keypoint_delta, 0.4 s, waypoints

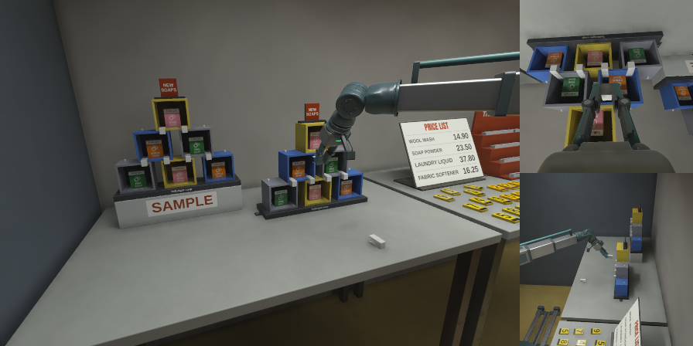R 195 181 782, -17 79 58, -96 0 -28, 17. Base. Camera 400, -1 27 96, 100 4 0

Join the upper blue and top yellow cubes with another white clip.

R496487525492498498507498502 B500500500
